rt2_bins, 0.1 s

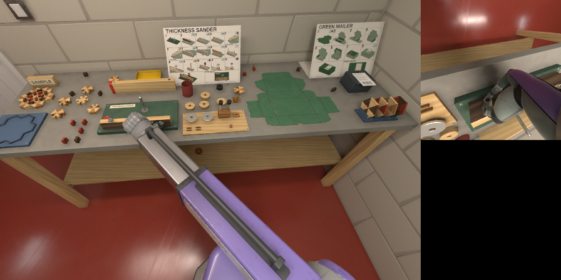R 517 621 43, 90 -15 -41, -26 58 -78, 1, tips 15 32 122, 16 60 122, 7 34 83, -9 31 75, -18 31 66. Base. Camera 25 198 729, 57 20 -80, 33 -94 0

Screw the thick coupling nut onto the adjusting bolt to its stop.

0 128 127 128 160 142 130 255 128 128 128 128 128 128 128 128 127 128 128 127 128 128 128 128 128 128
